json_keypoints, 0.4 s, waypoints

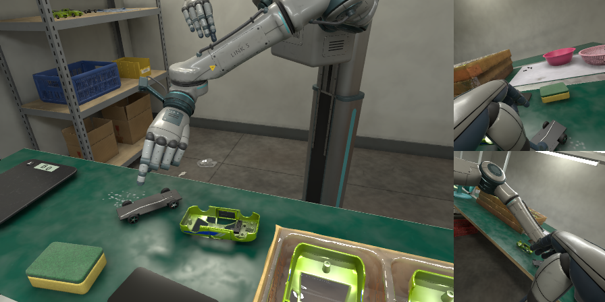R 436 74 281, -16 37 -92, 40 87 28, 93, tips 15 -10 122, 21 103 119, 4 105 123, -13 105 119, -28 101 98. L 706 383 87, 47 9 -88, -30 -92 -25, 40, tips 15 -7 122, 15 -88 122, 7 -36 86, -8 -31 78, -18 -32 70. Camera 750 894 392, -34 -81 -48, -91 40 -3
{"right": {"points": [455.0, 29.8, 391.4, 413.3, 24.5, 265.5, 458.5, 123.2, 297.3], "thumb": [14.8, -9.7, 122.0], "index": [21.3, 103.4, 119.1], "middle": [3.9, 105.1, 122.9], "ring": [-12.6, 105.4, 119.5], "little": [-28.4, 101.5, 98.4]}, "left": {"points": [649.2, 372.7, 192.4, 697.3, 355.6, 79.8, 715.0, 410.9, 94.9], "thumb": [14.7, -6.8, 121.6], "index": [15.2, -87.7, 122.1], "middle": [6.7, -35.8, 86.1], "ring": [-8.4, -31.4, 77.9], "little": [-17.9, -31.9, 69.8]}}

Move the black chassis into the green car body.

{"right": {"points": [454.9, 29.6, 391.3, 413.3, 24.3, 265.5, 458.4, 123.1, 297.3]}, "left": {"points": [649.8, 377.2, 177.1, 709.7, 353.9, 71.3, 702.6, 414.0, 71.4], "thumb": [14.7, -6.9, 121.6], "index": [15.1, -88.5, 122.1], "middle": [6.7, -35.5, 85.4], "ring": [-8.5, -30.9, 77.1], "little": [-17.4, -32.0, 70.3]}}
